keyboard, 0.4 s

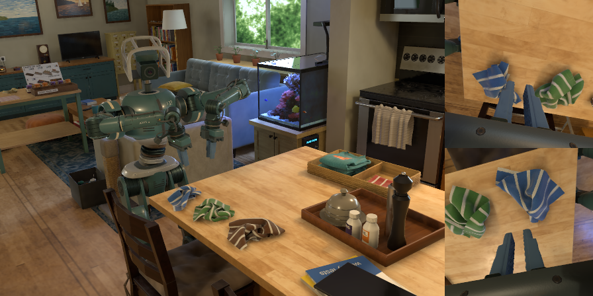R -186 654 1695, 15 98 10, -59 0 81, 15. L -82 657 1770, -12 99 -9, 58 0 -82, 15. Base. Camera 843, -2 33 94, 100 5 0

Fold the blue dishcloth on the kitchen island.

B 5 -15 0.6
